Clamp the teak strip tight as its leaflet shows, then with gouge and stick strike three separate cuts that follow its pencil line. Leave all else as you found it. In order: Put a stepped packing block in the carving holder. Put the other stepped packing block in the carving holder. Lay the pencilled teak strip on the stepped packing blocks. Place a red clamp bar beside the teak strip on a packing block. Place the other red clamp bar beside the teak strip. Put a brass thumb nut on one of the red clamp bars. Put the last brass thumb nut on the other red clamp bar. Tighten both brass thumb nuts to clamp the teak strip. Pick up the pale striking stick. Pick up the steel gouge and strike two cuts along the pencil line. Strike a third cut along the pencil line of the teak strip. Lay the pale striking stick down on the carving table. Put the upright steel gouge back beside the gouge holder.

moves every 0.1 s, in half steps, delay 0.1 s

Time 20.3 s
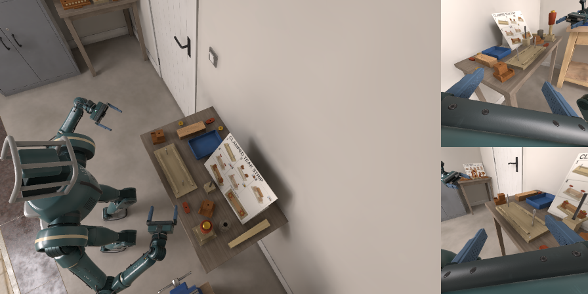C562 R465808324501520598598482502110e408831234 L381808445591518464459534415110e299833406

hold
R500496500 L500496500
R500490500e500490500 L500488500e500490500
R500478500e498478499 L500478500e501478498
R500468500e498466499 L500470500e501466498
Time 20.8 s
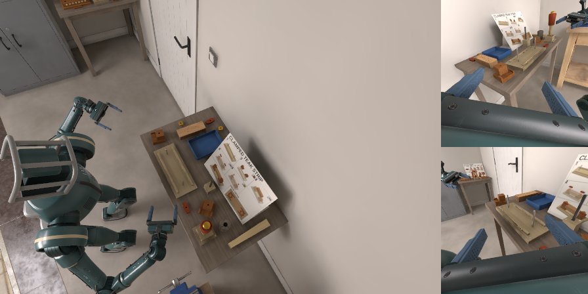C562 R465805324501520598598482502110e409829234 L381805445591518464459534415110e299830406

R500460500e500460500 L500460500e500460500
R500452500e503456499 L500450500e498456503
R500448500e504456500 L500448500e497456505
R500454500e503458499 L500456500e499458502
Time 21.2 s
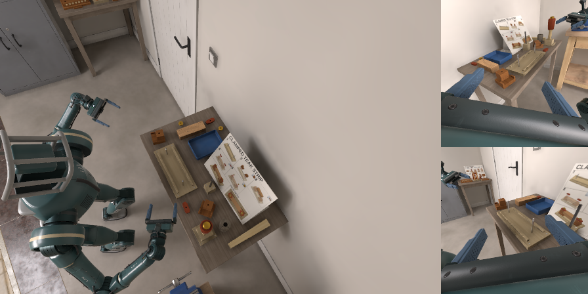C562 R465795324501520598598482502110e409820233 L381795445591518464459534415110e299821407

R500458500e500458500 L500460500e500460500
R500460500e500460500 L500460500e501460498
R500458500e500458500 L500458500e500460500
R500460500e500460500 L500460500e501460498
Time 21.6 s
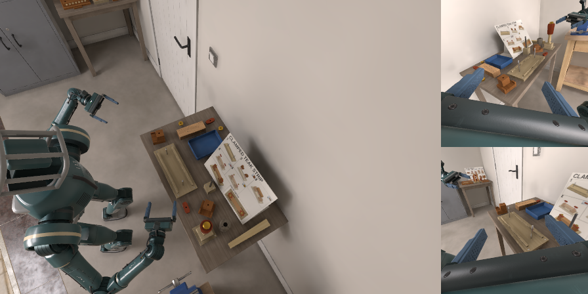C562 R465786324501520598598482502110e409811233 L381786445591518464459534415110e299812407

R500460500e500460500 L500460500e500460500
R500462500e500462500 L500462500e500460500
R500460500e500460500 L500460500e500460500
R500462500e498460499 L500462500e501460498
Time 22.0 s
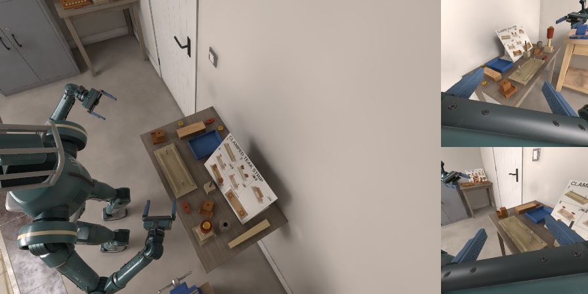C562 R465777324501520598598482502110e409802233 L381777445591518464459534415110e299803407

R500462500e498460499 L500462500e501460498
R500462500e499460502 L500462500e501460498
R500460500e500460500 L500460500e500458500
R500458500e500460500 L500458500e500458500
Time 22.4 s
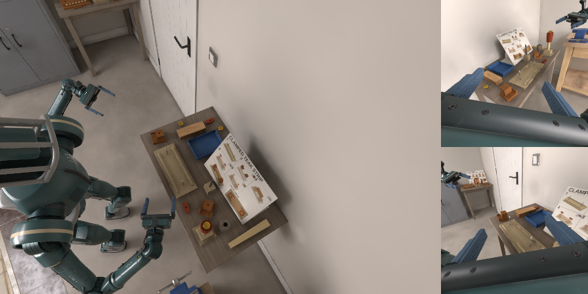C562 R465769324501520598598482502110e409793233 L381769445591518464459534415110e299794407

R500458500e500458500 L500458500e500458500
R500456500e500458500 L500456500e500458500
R500460500e500458500 L500460500e501458498
R500468500e496462500 L500468500e500462496
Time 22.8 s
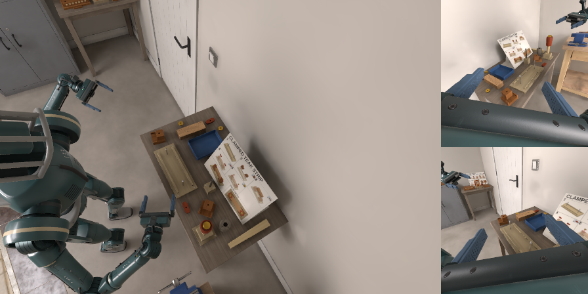C562 R465759324501520598598482502110e409784233 L381759445591518464459534415110e299785407

R500480500e495472501 L500480500e501470494
R500490500e497486501 L500490500
L500496500
hold
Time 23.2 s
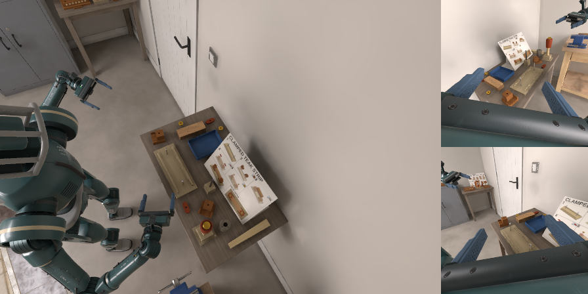C562 R465757324501520598598482502110e408780234 L381757445591518464459534415110e299781406

hold
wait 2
E492509
E477527
E465542
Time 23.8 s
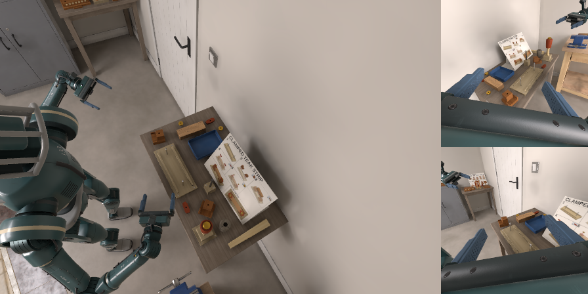C562 R465757324501520598598482502110e408780234 L381757445591518464459534415110e299781406

E467540
hold
hold
hold
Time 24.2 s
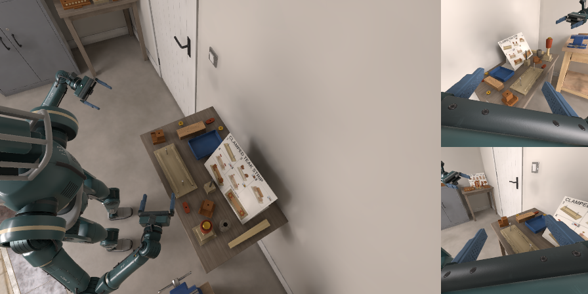C562 R465757324501520598598482502110e408780234 L381757445591518464459534415110e299781406

hold
hold
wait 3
L504500500498500499500
L514498497496502499500
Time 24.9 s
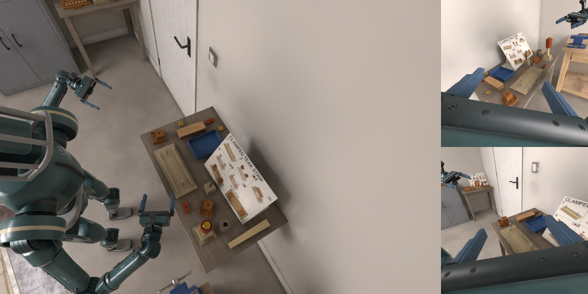C562 R465757324501520598598482502110e408780234 L381757445591518463460534415110e299781406

L524496494492504499500
L533494492487506499500e518510520
L541490488486508499500e527514525
L549488485484510498500e530512529
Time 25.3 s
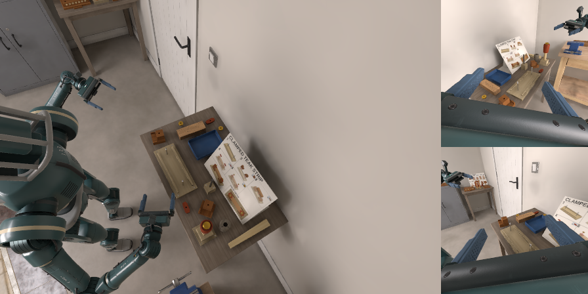C562 R465757324501520598598482502110e408780234 L388755444590514458456527414110e303783410

L555486481481512499500e532510534
L563482477478514500500e537512538
L569478471476516501500e543510543
L572476464474516505500e547508544
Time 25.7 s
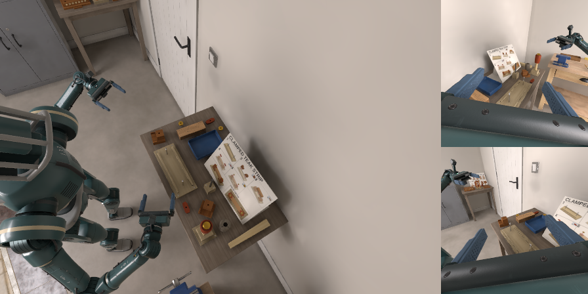C562 R465756324501520598598482502110e408780234 L402751439585506447447513416110e311785419

L573472456476518508500e552506548
L574468447477522508500e557502552
L573468438481524510500e563498553
L567472432489524511500e569498548
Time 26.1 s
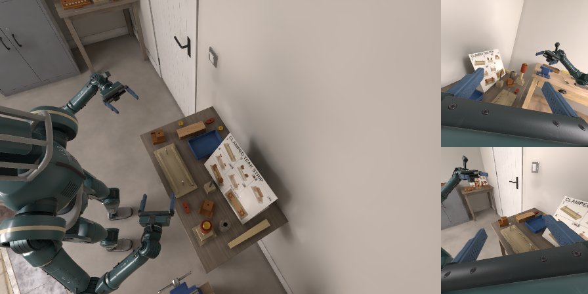C562 R465756324501520598598482502110e408780234 L418745427574501433433495426110e324786430

L559474424498526510500e574494546
L554476418505526508500e579488546
L548478416509526510500e579480546
L541480417513524511500e577472545
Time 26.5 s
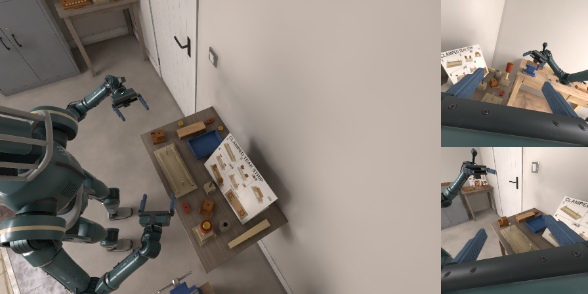C562 R465757324501520598598482502110e408780234 L430740410559508420421490440110e341783440

L536484418516520513500e575464544
L528490423521516512500e569458542
L522496431523514513500e563450542
L519502441524510516500e556442539
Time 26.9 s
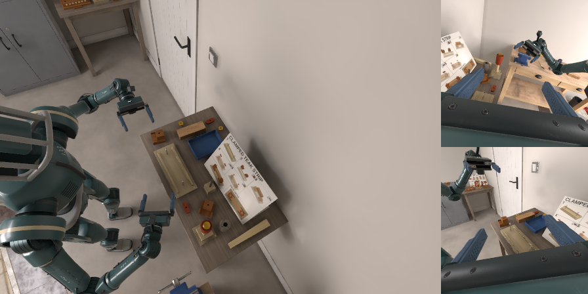C562 R465757324501520598598482502110e408780233 L437738393546526415414490450110e356774450

L516510453526504515500e546436535
L514514465528498515500e538432534
L511518477528494515500e530430533
L511522489529490513500e521428530
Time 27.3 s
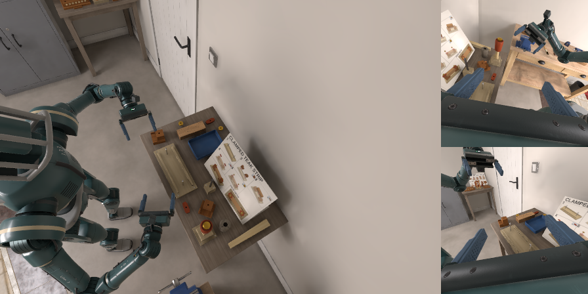C562 R465757324501520598598482502110e408780234 L440741385542548423415489448110e365759457

L511524504527486513500e510430525
L511524515525482512500e502430522
L510524525523480511500e495436519
L510522536522476511500e486438518
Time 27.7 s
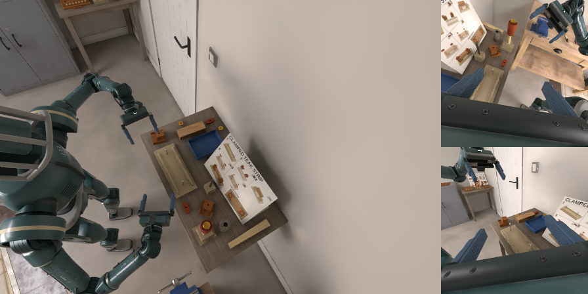C562 R465756324501520598598482502110e408780234 L443746387545566439424493436110e366744462

L507520543519474507500e477444515
L505518549517474507500e472450513
L504514551514474508500e472456511
L503512553510472506500e474464505
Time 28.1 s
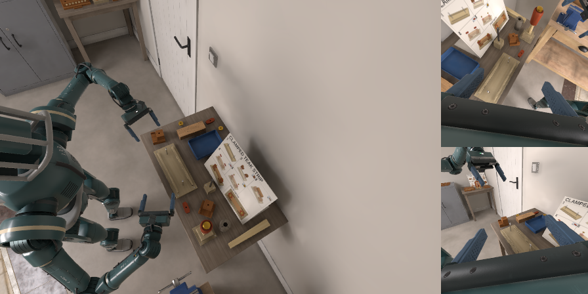C562 R465756324501520598598482502110e408780234 L444750398551575458438497421110e361733465

L502512555509472504500e470472505
L499512553507474503500e467474507
L496508550506474502500e469480503
L494506547504476501500e471486502
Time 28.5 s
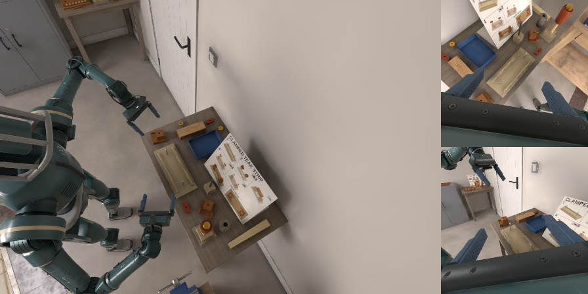C562 R465756324501520598598482502110e408780234 L444753409556578473456501410110e354728466

L494508543501478503500e474490501
L496506539500480500500e474492501
L496504533500482500500e477494499
L494504528500486500500
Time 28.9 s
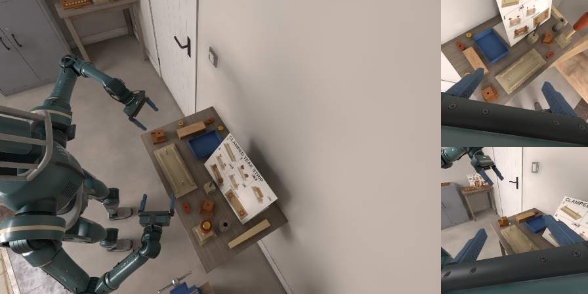C562 R465756324501520598598482502110e408780234 L443754418559579482470501404110e348726466

L496504522500488500500
L495504517500490500500
L498502512499494502500
L499502508500496500500
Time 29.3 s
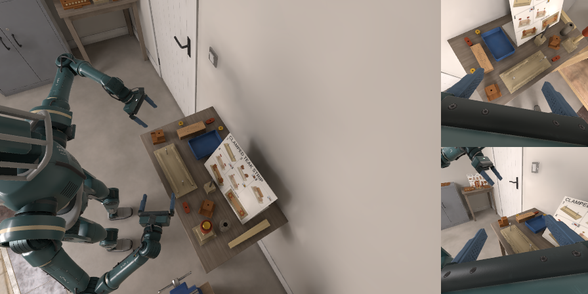C562 R465757324501520598598482502110e408780234 L442755422560579486477500403110e345725466

hold
L500500500500500500500
hold
L500500500
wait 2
R499498502496500500500
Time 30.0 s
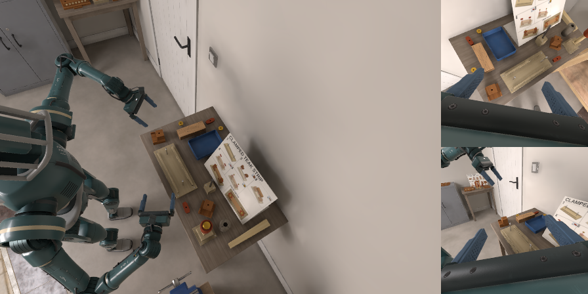C562 R465756324501520598598482502110e408780234 L442755422560579487478500402110e345725466

R497498503490500503500
R494498504484500502500e519468479
R493496502479500505500
R493498497474504507500e527446470
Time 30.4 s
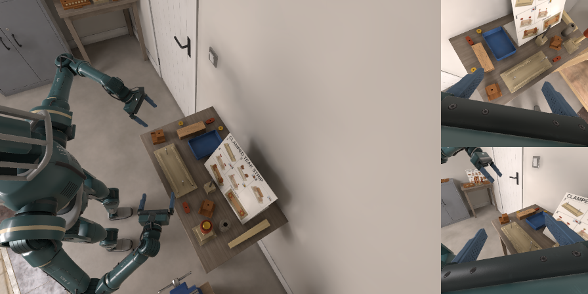C562 R464756325501528596599484504110e412774230 L442755422560579487478500402110e345725466

R495500492469508507500e526432461
R499504480467512508500e520424459
R502506468464518510500e513418456
R504508457462526509500e505414455
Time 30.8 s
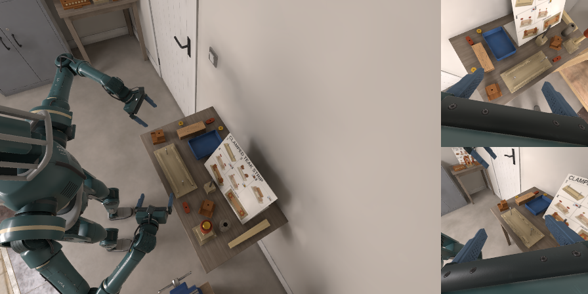C562 R463756322505550586600491500110e416758221 L442755422560579487478500402110e345725466

R509506443464534510500e494414455
R512504432469540509500e480416453
R514502420473546509500e465418452
R514500415477548508500e458428458
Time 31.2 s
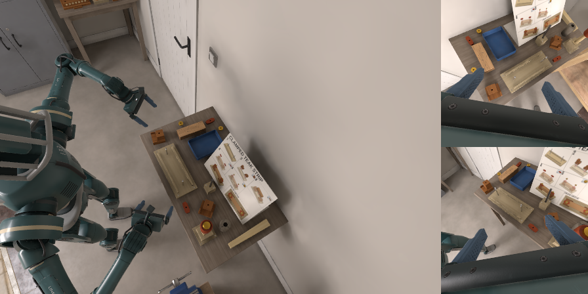C562 R465757309521571567597495475110e412739211 L442755422560579487478500402110e345725466

R513496413484552507500e449438461
R508494413489552506500e447448466
R503494415493550506500e443462469
R499494425499546504500e444476474
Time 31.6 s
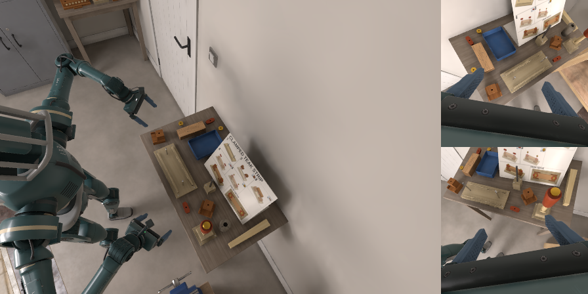C562 R467756290540579547580495440110e400728204 L442755422560579487478500402110e345725466

R498496435503540503500e447484482
R498496445505536504500e455490484
R495498457504528501500
R495498468504522501500
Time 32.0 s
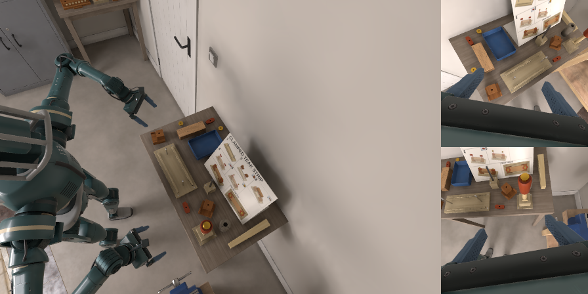C562 R467755276550579535559499419110e390725200 L442755422560579487478500402110e345725466

R496498481504514501500
hold
R501500498
hold
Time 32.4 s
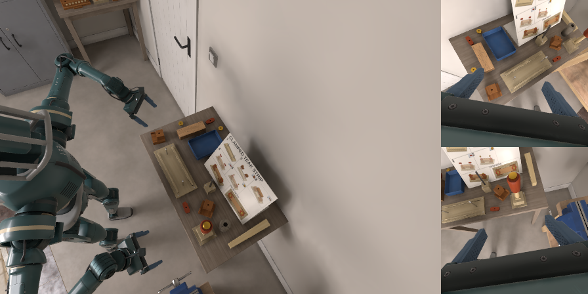C562 R466755272553579532552500415110e387725200 L442755422560579487478500402110e345725466

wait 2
R500506500 L500504500
R500518500e502518501 L500516500e500518500
R500534500e502536501 L500534500e500536500
R500546500e502544501 L500548500e500544500
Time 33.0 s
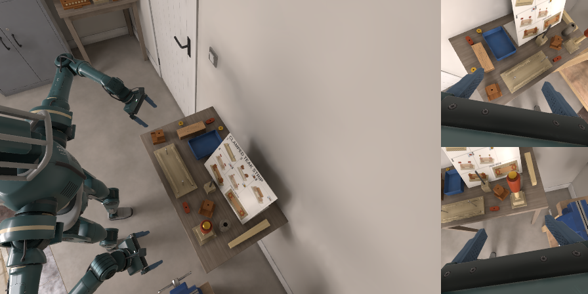C562 R466758272552579532552500415110e387728200 L442758422560579487478500402110e345729466

R502550501e500542500 L500552500e498542499
R500548500e500540500 L500548500e498540499
R500542500e500540500 L500542500e500540500
R500538500e502540501 L500536500e500540500
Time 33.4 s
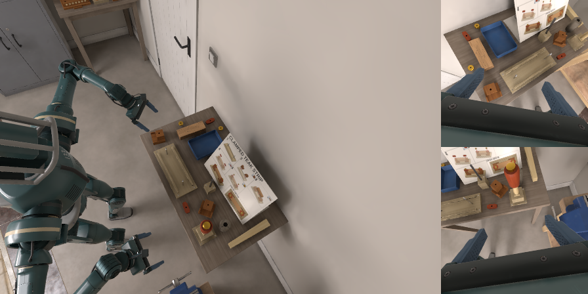C562 R466768272552579532552500415110e387737200 L442768422560579487478500402110e344738466

R500540500e502542501 L500540500e500542500
R500536500e502542501 L500536500e502542501
R500522500e504534501 L500522500e502534501
hold
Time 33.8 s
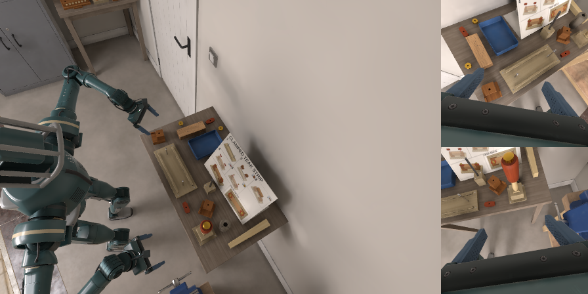C562 R466776272552579532552500415110e388746200 L442776422560579487478500402110e345746466

hold
hold
hold
hold
